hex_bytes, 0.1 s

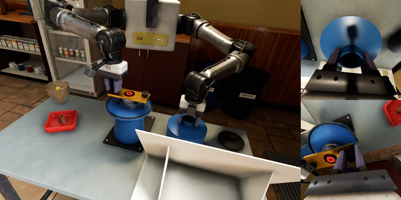R -118 324 582, 0 100 0, -92 0 39, 25. L 189 452 564, 0 100 0, 97 0 -26, 57. Camera 552, 3 54 84, 100 -6 0

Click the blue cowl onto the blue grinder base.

8008008008037FFA97DA880080080080080080082E
